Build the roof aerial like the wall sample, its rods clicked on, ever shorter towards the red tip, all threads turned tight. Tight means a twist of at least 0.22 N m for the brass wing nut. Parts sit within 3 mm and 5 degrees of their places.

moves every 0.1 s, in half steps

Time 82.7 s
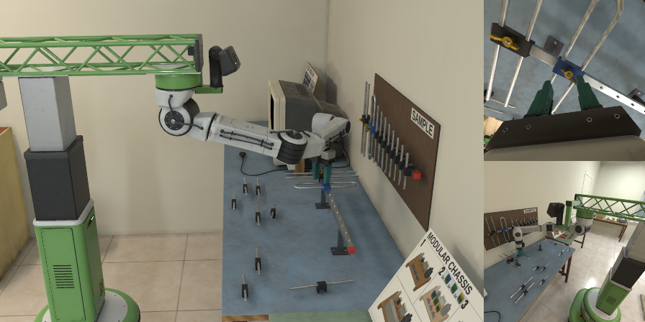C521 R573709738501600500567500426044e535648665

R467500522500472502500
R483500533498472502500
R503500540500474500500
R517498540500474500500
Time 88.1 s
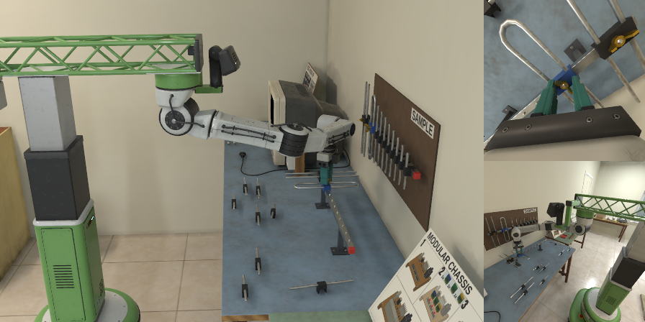C521 R579712739500600500552500585030e537643669

hold
hold
hold
R502498500500506500500
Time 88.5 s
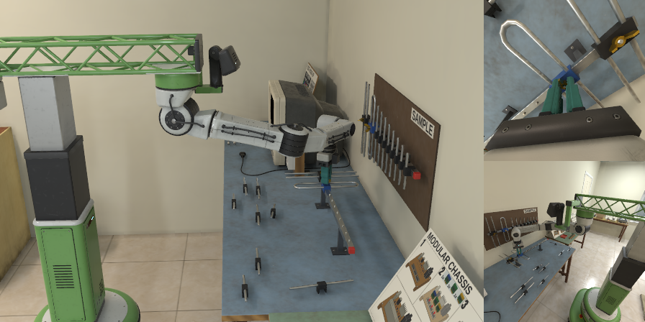C521 R579712739500600500553500585013e537643669

R502498500500542500500
R500498500500580500500
R500498500500598500500
R500498500500602500500
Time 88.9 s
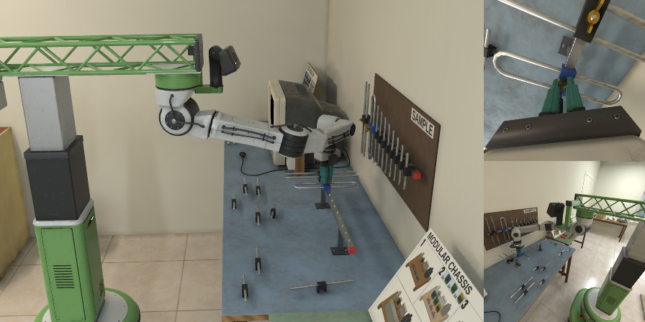C521 R579712739500600500585500552013e536643669

R500498500500602500500e498510500
R500498500500598500500
R500498500500580500500
R500498500500562500500
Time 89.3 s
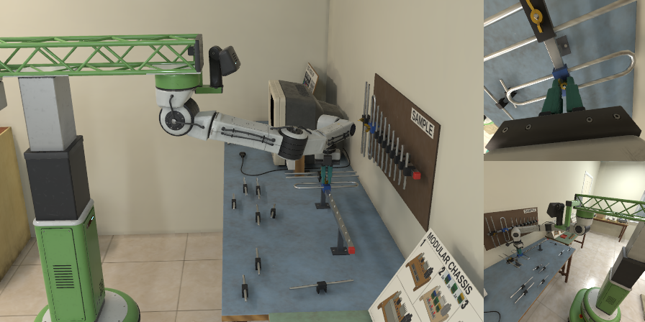C521 R579712739500600500598500481013e536645669

R500498498500554500500
R500498498500554500500
R500498500500554500500
R500498500500550500500e496512501
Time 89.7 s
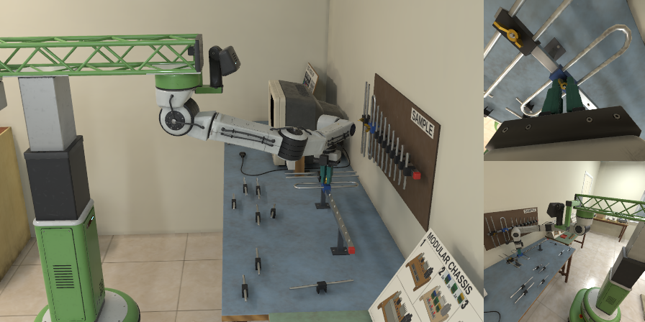C521 R579712739500600500584500446013e536646669

R500498500500538500500
R500500500500488500500
R500500500500476500500
hold
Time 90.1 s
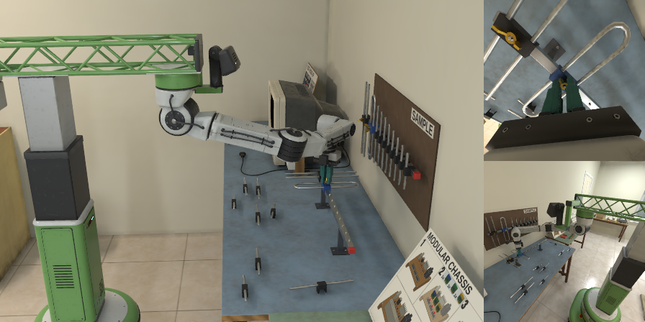C521 R579712739500600500584500446013e536647669

hold
hold
R500498498500500500537
R500496498
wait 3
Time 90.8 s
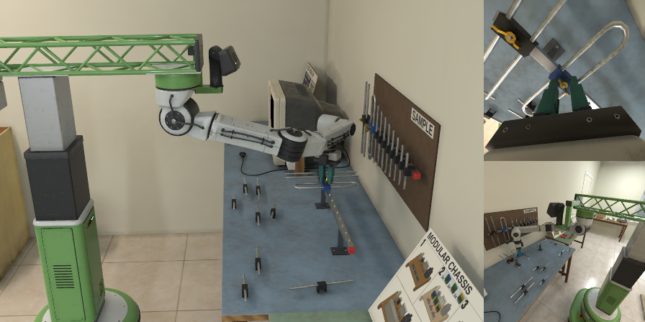C521 R579711739500600500584500446029e536647669

R498498502
hold
hold
hold
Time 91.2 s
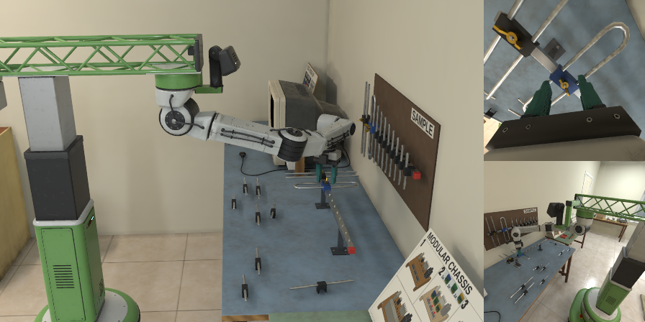C521 R579711739500600500585500447050e536646669

R500470500502498500500
R494442503504496497488
R466438514507490495500
R434452530511484494500
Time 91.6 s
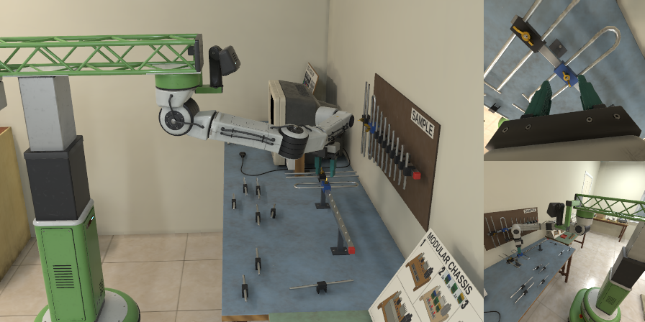C521 R576702741502600503586500450050e536643666

R415476539513482494500
R408496542513482496500
R402510545515482495500
R402512545515482495500
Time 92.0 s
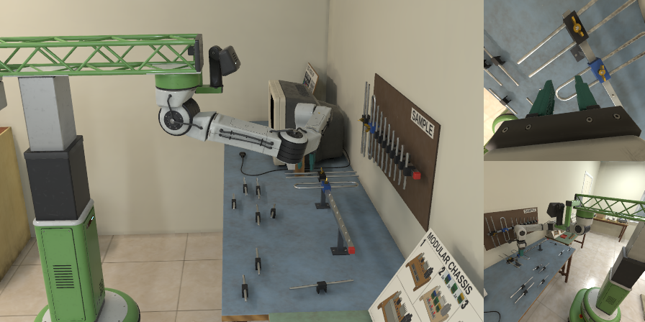C521 R557700750506599514592500462038e535646661

R404514543515482495500
R404516543515482495500
R402516543516482497500
R402518545516480497500
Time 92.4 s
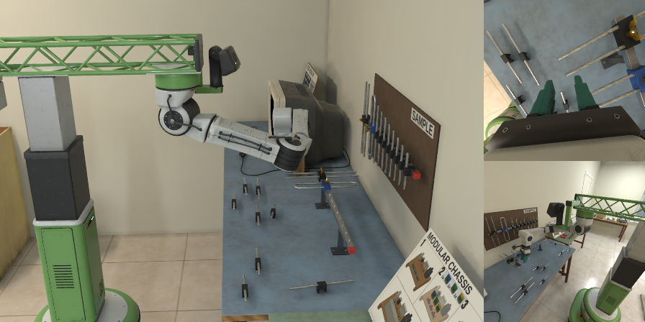C521 R537703759507596526597500474038e533652662

R407524549516480497500
R414532552518482497500
R424548554518482499500
R439560557516482499500
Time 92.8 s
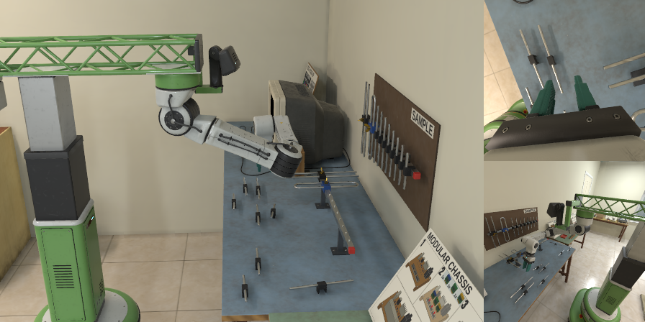C521 R519710770505592538599500488038e530660667

R459572558516482499500
R479576552516484499500
R493566542512486500500
R499550531510490500500
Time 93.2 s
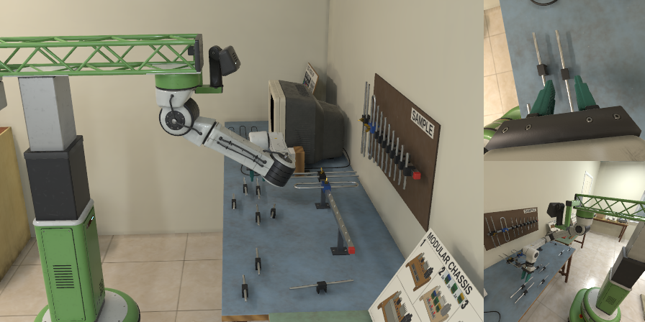C521 R513725782500588548600500499038e525670672

R501526516
R501508504502498500500
R500500500
hold
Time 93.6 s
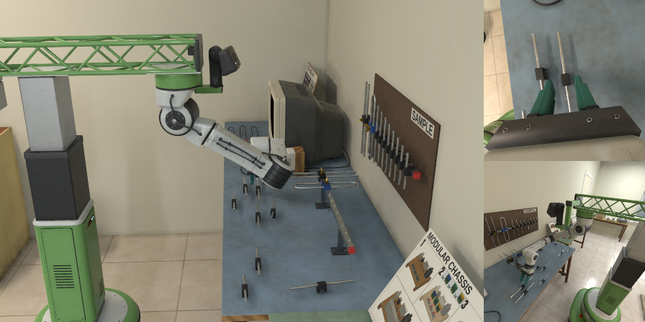C521 R513729784499587550600500502038e524672672

hold
R501520508
R501540516
R499544516
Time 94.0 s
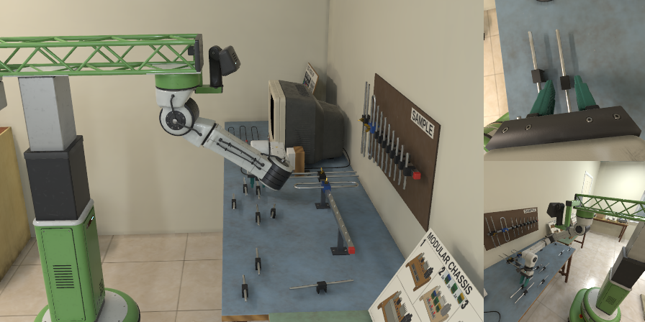C521 R513734786499587550600500502038e523674674

R502534512
R501520506
hold
hold
R500498500500500500471
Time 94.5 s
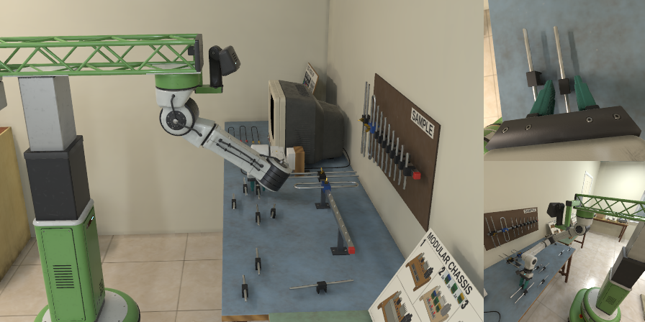C521 R513738787499587550600500502038e522675676

hold
hold
hold
hold
hold
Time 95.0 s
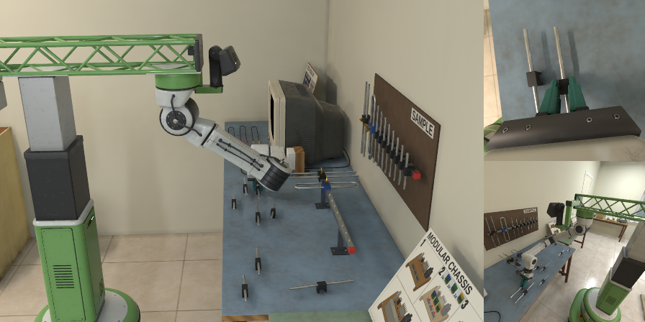C521 R513738787499587550600500502019e522675676

hold
hold
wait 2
R500474500
R500448500500504500500
